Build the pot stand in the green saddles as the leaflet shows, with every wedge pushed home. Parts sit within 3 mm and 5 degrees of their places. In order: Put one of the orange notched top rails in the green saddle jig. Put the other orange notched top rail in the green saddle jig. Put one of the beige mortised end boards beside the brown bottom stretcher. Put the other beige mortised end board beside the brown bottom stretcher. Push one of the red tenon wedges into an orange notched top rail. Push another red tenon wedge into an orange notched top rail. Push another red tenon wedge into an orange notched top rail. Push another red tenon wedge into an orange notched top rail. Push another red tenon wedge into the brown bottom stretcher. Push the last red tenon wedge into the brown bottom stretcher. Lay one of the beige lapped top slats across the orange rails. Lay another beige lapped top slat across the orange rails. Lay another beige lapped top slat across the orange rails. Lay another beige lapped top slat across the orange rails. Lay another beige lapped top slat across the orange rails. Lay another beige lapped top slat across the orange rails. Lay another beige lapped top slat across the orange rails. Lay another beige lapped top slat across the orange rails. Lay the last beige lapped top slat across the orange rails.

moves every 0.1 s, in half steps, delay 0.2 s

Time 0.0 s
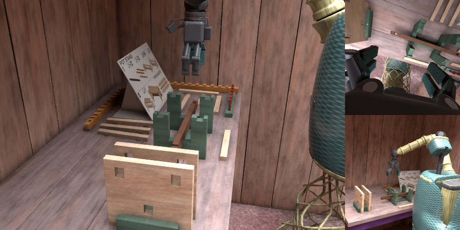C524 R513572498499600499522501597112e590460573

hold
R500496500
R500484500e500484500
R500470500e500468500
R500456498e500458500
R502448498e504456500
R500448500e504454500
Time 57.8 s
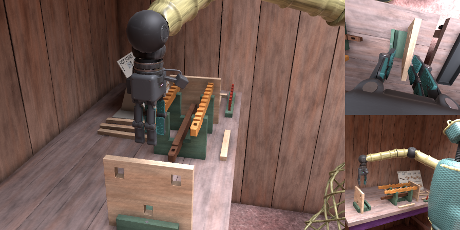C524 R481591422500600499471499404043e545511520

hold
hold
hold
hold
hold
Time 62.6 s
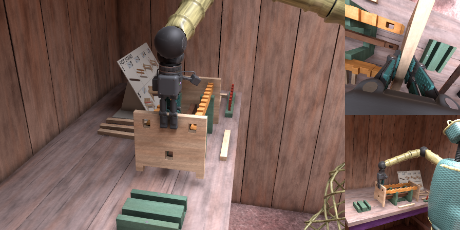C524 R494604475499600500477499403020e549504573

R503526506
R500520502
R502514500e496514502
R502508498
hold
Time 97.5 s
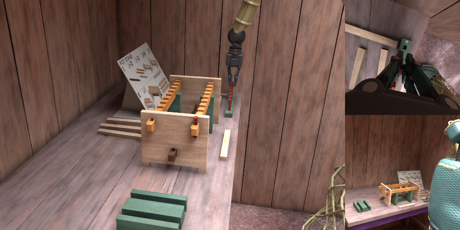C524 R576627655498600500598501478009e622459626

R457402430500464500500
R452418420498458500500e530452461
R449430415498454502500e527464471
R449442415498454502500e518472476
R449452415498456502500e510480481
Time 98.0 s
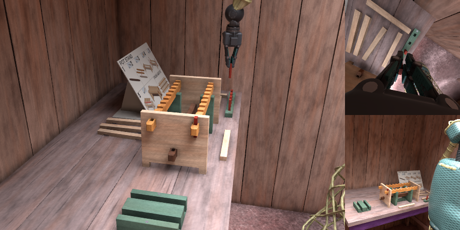C524 R567603640498600500600502505009e629444615

R447460415498456502500e505488487
R447464413498454502500e501492490
R449468413496456502500
R449470413496456502500
R449474415496456502500
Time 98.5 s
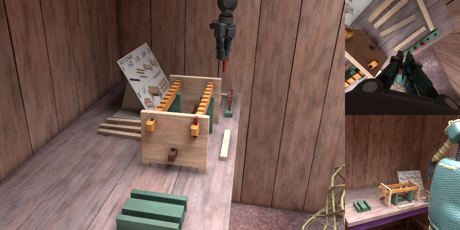C524 R552589615496600498587504549009e630439609

R449476415496454502500
R449478417496456502500e482514506
R449480415496456502500e477518506
R449484415496456502500e470520503
R449484415496454502500e466520501
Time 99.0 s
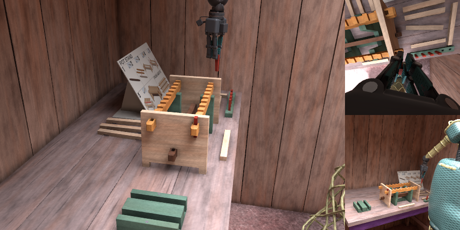C524 R539582592496600494560507580009e625441607

R451486415496456502500e462524500
R449486415496456502500
R449488415496456500500
R449490415496456500500
R449490413496454500500
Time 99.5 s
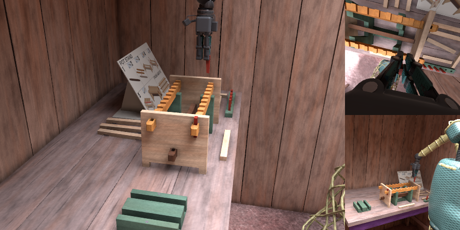C524 R527578571498600491526509596009e616445606

R451488415496454500500e451534489
R451488415494456501500e448536487
R451488417494456501500e446536479
R449488415496456500500e445536471
R451488413496456500500e444536467
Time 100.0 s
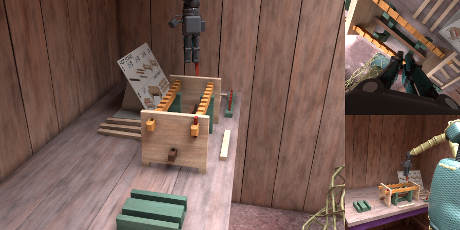C524 R512575546503599488480513597009e599455599

R451488413496456500500e444538462
R451488417496456500500e443538458
R451490417496456500500e445540451
R449488415496456500500e444540445
R449488413498456498500e446544439
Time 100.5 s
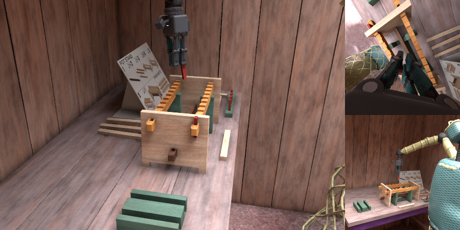C524 R499571523509599488442515580009e584466588

R451492413498456498500
R451500415498456498500
R451510419498456500500
R453526418498458500500
R458552426498462500500e451572429
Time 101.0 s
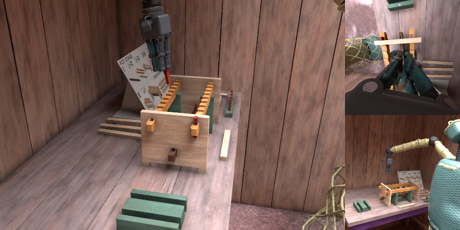C524 R487569503515598490417518553009e572476573

R466578441498470500500e456578442
R478586462500480500500e468568459
R490576483500490500500e480550478
R498550496
R500520500
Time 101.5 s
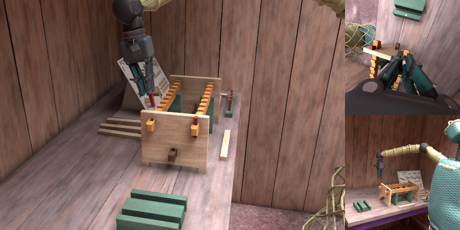C524 R476584485519598495405520524009e560494555

R502504500500500502500
hold
hold
R500500502
R501504506
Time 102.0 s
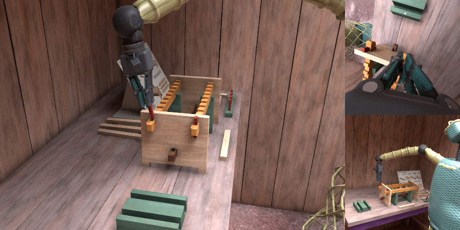C524 R476591484518598495404519523009e559498554

R501508508
R501508508
R501508506
R500508504
R500508502
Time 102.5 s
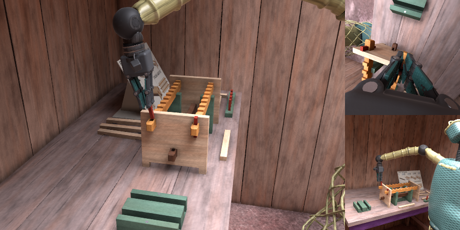C524 R476592486518598495405519523009e558498555

R500506500
R498504500
R496502500
R496504500500500502500
R502504500501500510500
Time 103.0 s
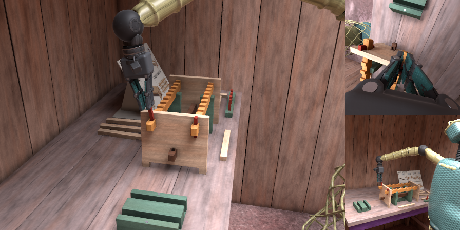C524 R476594487519598495405519523009e558499555

R508502499504500516500
R510504499504500518500
R510506497504500516500
R510508497504500516500
R510510499503500514500
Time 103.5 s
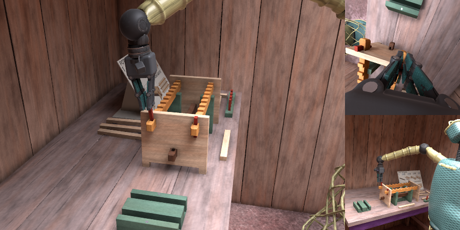C524 R477594486508600497403508523009e561492556

R508514499501500510500
R504520500
R498502500
R498502500
hold
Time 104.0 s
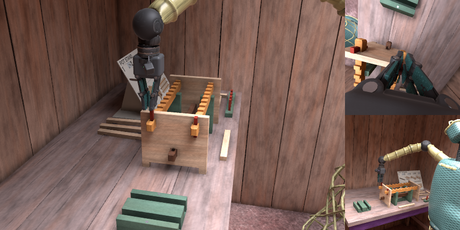C524 R479593486499600499403499523009e563487556

hold
hold
hold
R500500500
hold
